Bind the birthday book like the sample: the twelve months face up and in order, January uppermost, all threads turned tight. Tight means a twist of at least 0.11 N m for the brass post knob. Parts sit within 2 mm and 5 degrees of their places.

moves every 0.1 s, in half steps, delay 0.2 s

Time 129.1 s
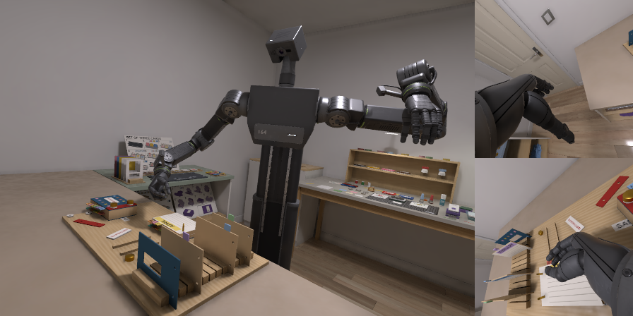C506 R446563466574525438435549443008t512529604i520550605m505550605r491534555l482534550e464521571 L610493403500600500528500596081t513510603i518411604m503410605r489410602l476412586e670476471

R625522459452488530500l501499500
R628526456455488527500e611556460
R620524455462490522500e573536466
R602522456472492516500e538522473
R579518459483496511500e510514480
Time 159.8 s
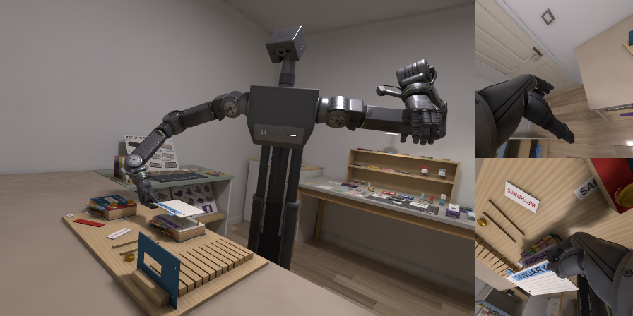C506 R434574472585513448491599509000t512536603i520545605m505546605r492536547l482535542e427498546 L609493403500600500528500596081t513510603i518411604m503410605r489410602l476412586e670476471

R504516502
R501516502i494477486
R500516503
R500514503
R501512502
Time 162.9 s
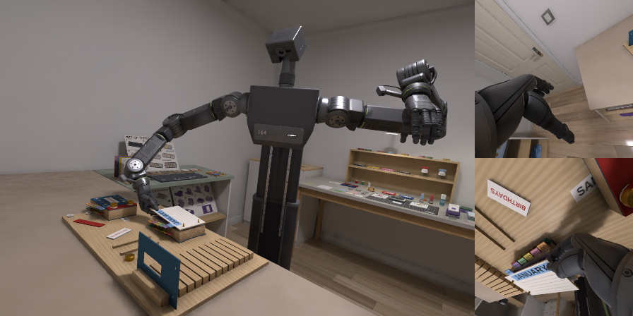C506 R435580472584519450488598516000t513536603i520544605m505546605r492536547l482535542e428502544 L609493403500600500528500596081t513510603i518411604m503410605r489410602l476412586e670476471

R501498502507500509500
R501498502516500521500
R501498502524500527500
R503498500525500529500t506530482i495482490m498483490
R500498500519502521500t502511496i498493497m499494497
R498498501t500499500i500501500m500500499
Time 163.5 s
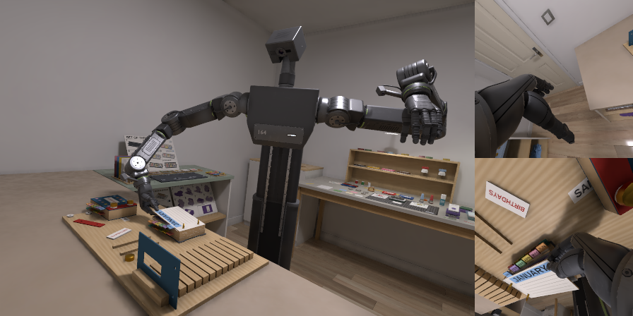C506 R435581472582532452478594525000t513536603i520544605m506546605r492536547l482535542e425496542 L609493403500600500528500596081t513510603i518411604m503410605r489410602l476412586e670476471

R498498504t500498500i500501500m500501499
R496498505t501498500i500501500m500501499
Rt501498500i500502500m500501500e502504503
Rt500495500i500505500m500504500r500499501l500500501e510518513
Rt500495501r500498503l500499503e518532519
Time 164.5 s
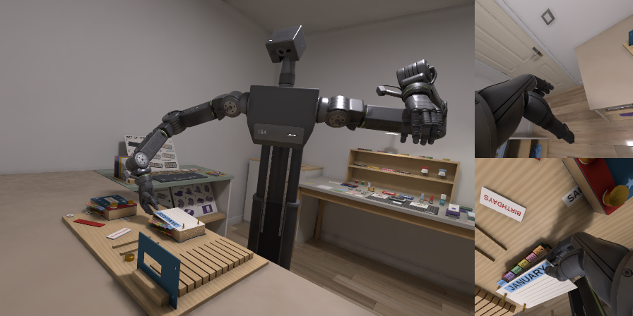C506 R433580473579541454471591530009t513530605i520550606m506551605r492534552l481534545e427499546 L609493403500600500528500596081t513510603i518411604m503410605r489410602l476412586e670476471

R485438471446486529500r500500502l500500502e513480546
R488448451442484533500t500499500e521510537
R488460433437484533500r500499502l501499503e526538523
R488468426437484533500
R487470421437486533500r500500501l501499502
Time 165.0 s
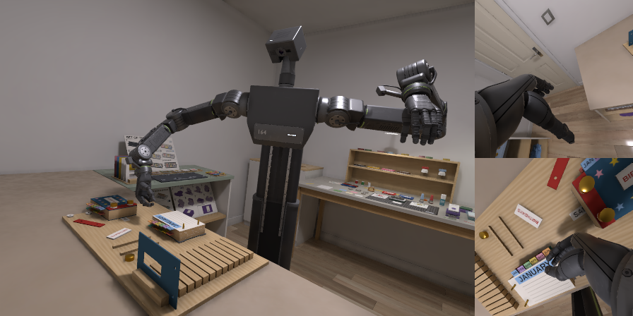C506 R429571468576539448454589499008t513529604i520550606m506550605r492534554l481534547e430496554 L610493403500600500528500596081t513510603i518411604m503410605r489410602l476412586e670476471

R487472421439486532500
R490474419437486533500
R494478414437486533500
R500484406437486533500
R509492394439486532500
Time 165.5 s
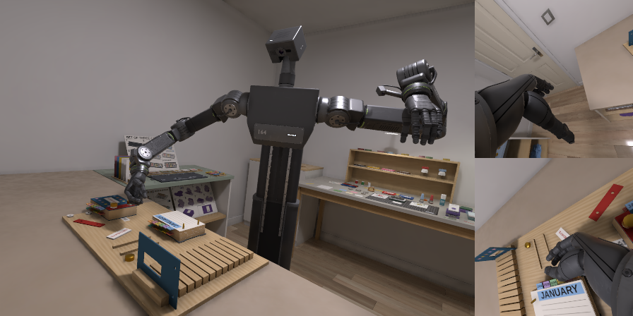C506 R426564452574532441438566458008t513529604i520550606m506550605r492534555l482533550e438512553 L609493403500600500528500596081t513510603i518411604m503410605r489410602l476412586e670476471

R524502380442486530500
R538514367445488530500
R548520359448488528500
R555526356452490527500
R559524368459490522500
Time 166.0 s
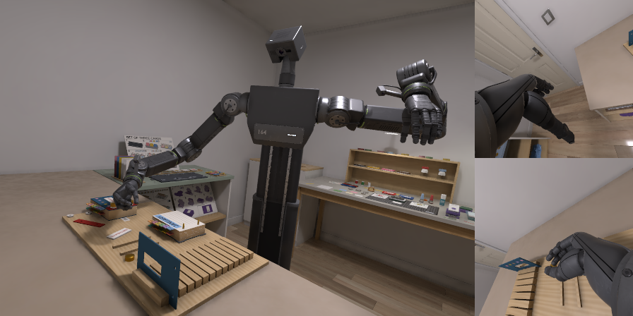C506 R429564429574523437433528431008t513529604i520550606m506550605r492534555l482533550e451534532 L609493403500600500528500596081t513510603i518411604m503410605r489410602l476412586e670476471

R561522387468492517500
R561516412
R557512436492498506500
R539506462497500502500
hold
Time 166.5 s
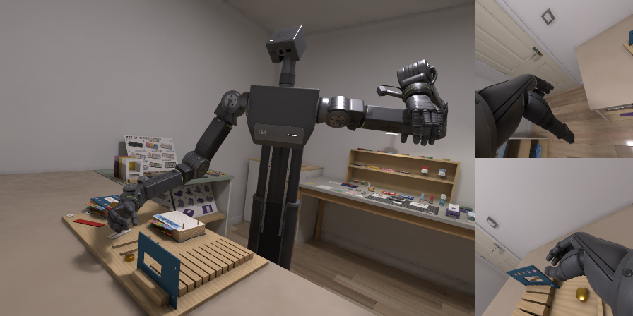C506 R440569405575517436435501424008t513529604i520550606m506550605r492534555l482533550e463541508 L610494403500600500528500596081t513510603i518411604m503410605r489410602l476412586e670476471

hold
hold
hold
hold
hold
hold
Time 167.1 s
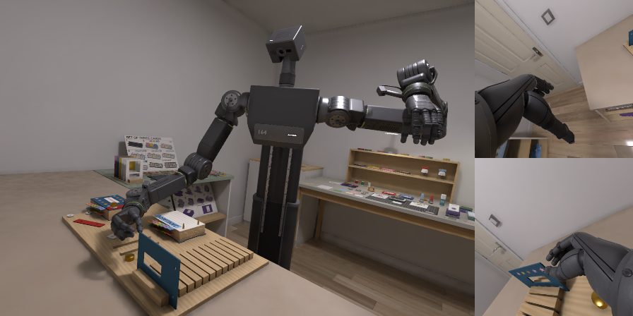C506 R444569401575517436435500424008t513529604i520550606m506550605r492534555l482533550e464541506 L610493403500600500528500596081t513510603i518411604m503410605r489410602l476412586e670476471

R497500502
hold
hold
R500498503
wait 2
R508500497
R514500489
R521500484501502502500
R522502483
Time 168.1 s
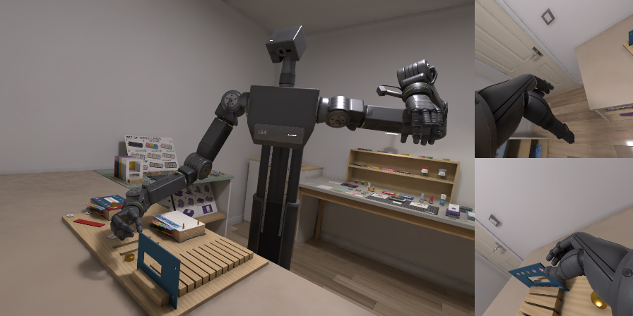C506 R444570401575517436435500424008t513529604i520550606m506550605r492534555l482533550e464541506 L610493403500600500528500596081t513510603i518411604m503410605r489410602l476412586e670476471

R522502483
R521504484500500500500t500503500i499496500m500497500
R514502489t500505500i499494500m500495500
Ri500494500m500495500
Rt500505500i500495500m500495500
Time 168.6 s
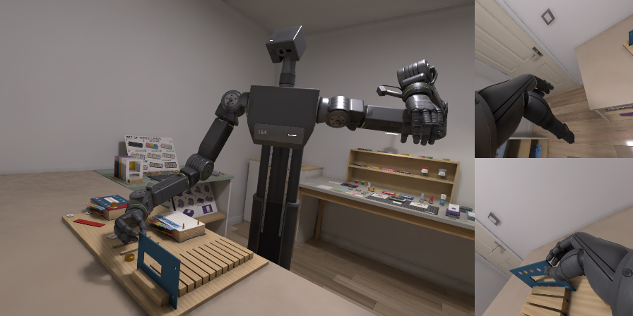C506 R448570397575518436435500424005t513530604i520548606m506548605r492534555l482533550e467541503 L610493403500600500528500596081t513510603i518411604m503410605r489410602l476412586e670476471

Rt501508497i499495498m499496498
Rt503526487i496487493m498488492r500500498l500500499
Rt506539473i495481488m498482486l500500498
Rt508541469i495479486m497481486r500500497
Rt508541470i496477487m496480487l501500498
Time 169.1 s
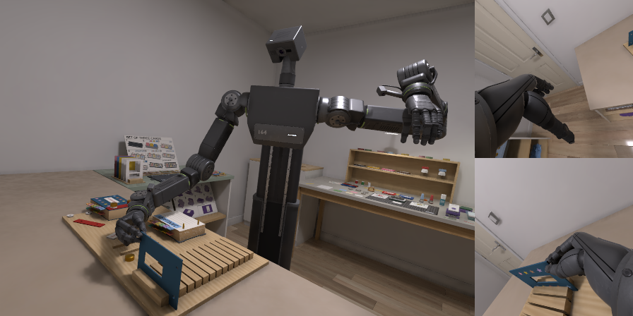C506 R449570396575518436435500424000t512534604i518543606m507544605r492534554l482533549e467541503 L610493403500600500528500596081t513510603i518411604m503410605r489410602l476412586e670476471

Rr500500498l501501498
Ri494477487r500500498
R500496503m497479486r500500498l500500498
R498492504
R489480511r499500498l500500498
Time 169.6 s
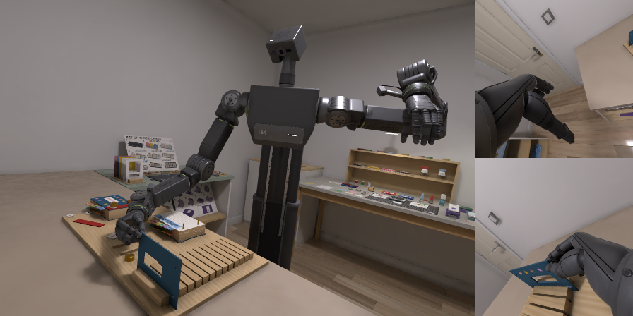C506 R449570396575518436435500424000t513535604i520543605m506544605r492534551l483534546e467541503 L610493403500600500528500596081t513510603i518411604m503410605r489410602l476412586e670476471

R476466521
R459458535e464492538
R446456547r500501499l500501499e457490546
R427458562e452484550
R410462577
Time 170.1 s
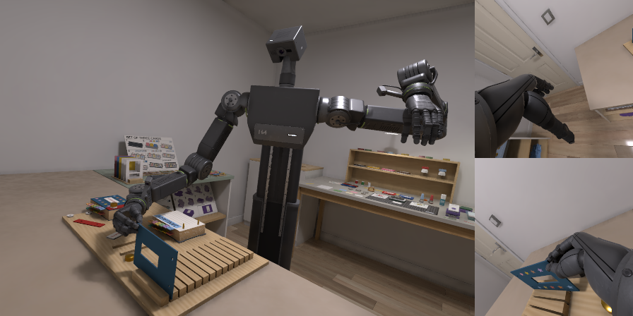C506 R443564401574518436435500424000t513535604i520543605m506544605r491534548l482534544e462541509 L610493403500600500528500596081t513510603i518411604m503410605r489410602l476412586e670476471

R398462587
R393464593r500501499l500501499
R398466597502500496500
R406468598508500491500
R436476593521500481500
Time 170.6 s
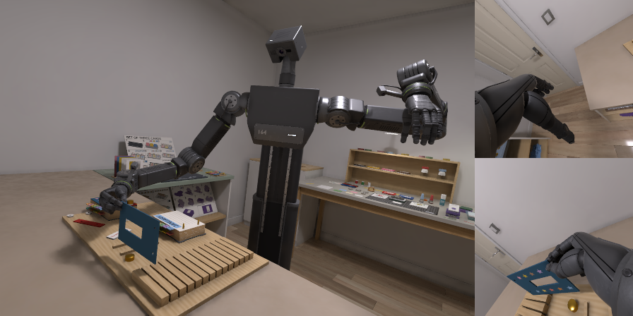C506 R424557418574518436435501424000t512535604i520543605m506544605r492535547l482535543e452536520 L610493403500600500528500596081t513510603i518411604m503410605r489410602l476412586e670476471

R466486587532498473500
R497496578540498464500e460454582
R514502570545500460500e460448579
R522506564547500459500
R525510562548500460500
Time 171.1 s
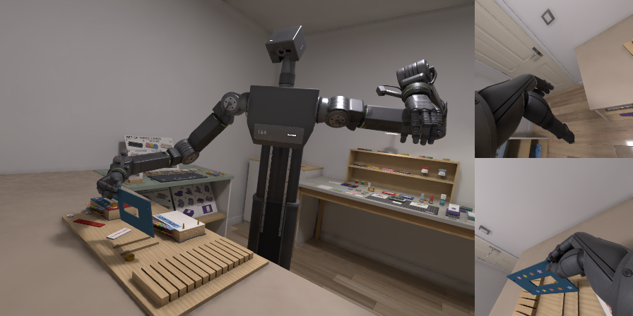C506 R416554436578517440438530428000t512535604i520543605m506544605r492536547l482535542e444528536 L609493403500600500528500596081t513510603i518411604m503410605r489410602l476412586e670476471

R527512560548500460500
R528514562548500460500
R528516562549502462500
R529520564549502462500
R531524562550502464500
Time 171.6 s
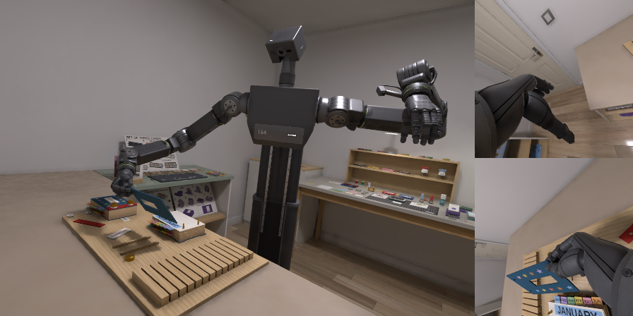C506 R422557448582514444451568445000t512535604i520543605m506544605r492536547l482535542e438516547 L609493403500600500528500596081t513510603i518411604m503410605r489410602l476412586e670476471

R531528562550502464500
R532530561551502465500e476450511
R532532561551504465500
R532534561553504467500
R532534561551504468500
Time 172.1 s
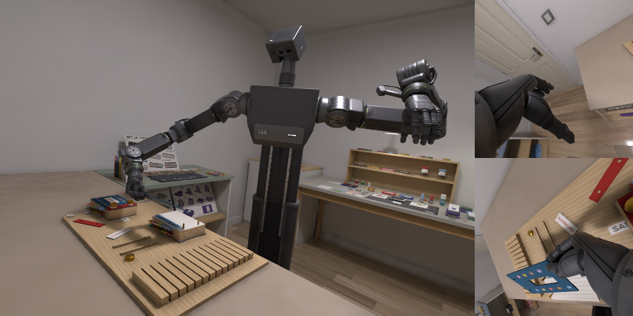C506 R428563461584512447471593476000t512535604i520543605m506544605r492536547l482535542e433506551 L609493403500600500528500596081t513510603i518411604m503410605r489410602l476412586e670476471

R529534554546502472500
R523534546537502476500
R516534531525502483500
R508532517
R505522506
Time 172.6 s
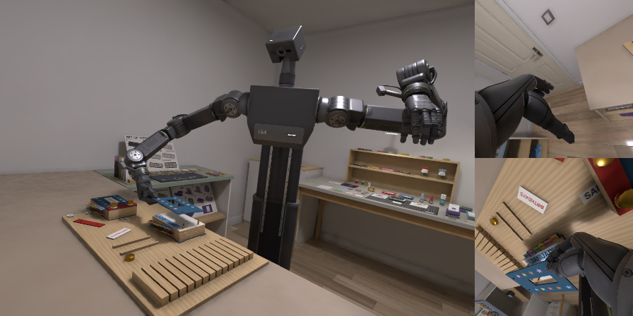C506 R434570471585512448490599507000t512535604i520543605m506544605r492536547l482535542e431503550 L609493403500600500528500596081t513510603i518411604m503410605r489410602l476412586e670476471

hold
R501504502
hold
hold
hold
R501506502504496502500
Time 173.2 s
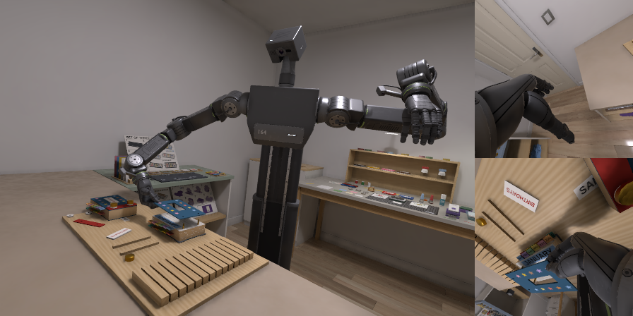C506 R434573472585512448492599509000t512535604i520543605m506544605r492536547l482535542e431505549 L609493403500600500528500596081t513510603i518411604m503410605r489410602l476412586e670476471

R500514500507492502500
R500518500507492502500
R500518500
R501516502
R502516503
R501514502
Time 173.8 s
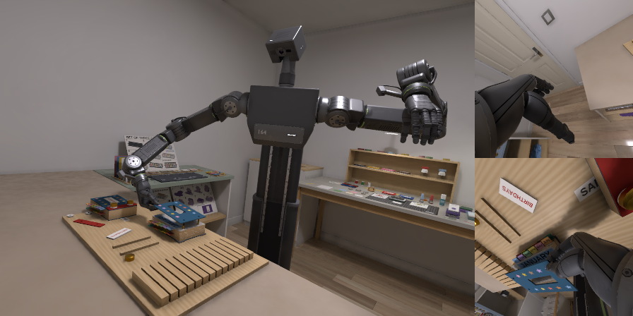C506 R434576472587514452490599512000t512535604i520543605m506544605r492536547l482535542e431507546 L609493403500600500528500596081t513510603i518411604m503410605r489410602l476412586e670476471

R501514502
R501510502503496500500
R498506501503492500500
R500502503500496500500
R501502502500504500500
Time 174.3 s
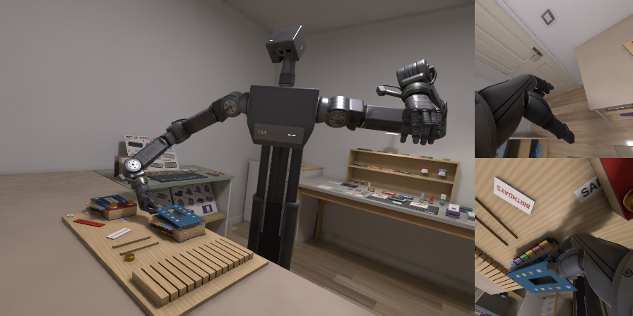C506 R434579472587515453490599512000t512535604i520543605m506544605r492536547l482535542e432509544 L609493403500600500528500596081t513510603i518411604m503410605r489410602l476412586e670476471

R502502503500512500500
R502500503500514500500
R502500503500506500500
R502500499500496500500
R502502499500490500500
